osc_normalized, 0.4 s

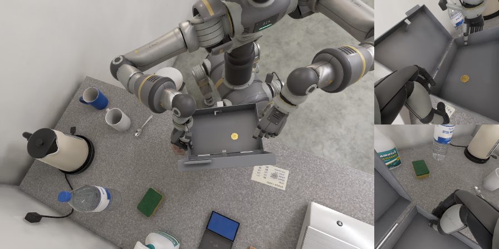R 473 -422 1060, 45 28 -85, -21 -89 -40, 0, tips 13 33 104, 18 44 106, 3 46 106, -11 46 102, -24 42 92. L 531 -181 1128, -5 -10 -99, -53 85 -5, 23, tips 13 -15 90, 14 -64 92, 5 -37 62, -8 -34 56, -18 -32 50. Camera 710 -380 1861, -37 -2 -93, 36 92 -16

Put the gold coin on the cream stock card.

[0.000, 0.000, 0.000, 0.000, 0.000, 0.000, 1.00, 0.000, 0.000, 0.000, 0.000, 0.000, 0.000, 0.000, 0.000, 0.000, 0.000, 0.000, 0.000, 0.000, 0.000, 0.000, -0.147, -0.355, -0.102, 0.110, -0.066, -0.113, 0.43, 0.000, 0.000, 0.000, 0.000, 0.000, 0.000, 0.000, 0.000, 0.000, 0.000, 0.000, 0.000, 0.000, 0.000, 0.000]
